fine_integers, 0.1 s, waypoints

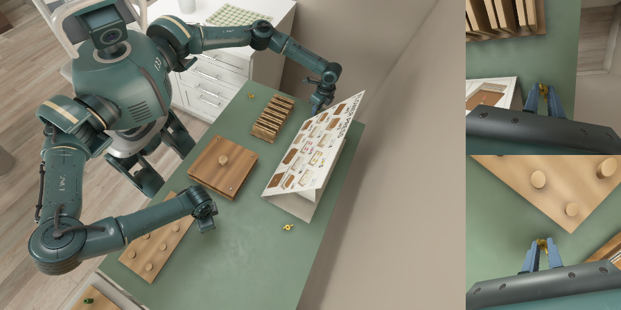R 415 -189 872, 0 0 -100, -77 64 0, 16. L 566 468 875, 0 0 -100, 31 95 0, 17. Base. Camera 616 -337 1680, -27 45 -85, 86 50 -1
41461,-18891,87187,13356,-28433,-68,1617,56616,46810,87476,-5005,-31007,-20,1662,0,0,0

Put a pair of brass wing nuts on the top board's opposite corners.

41396,-18891,88808,15561,-27344,-57,944,56511,46779,89791,-4987,-30955,62,1120,-65,32,2
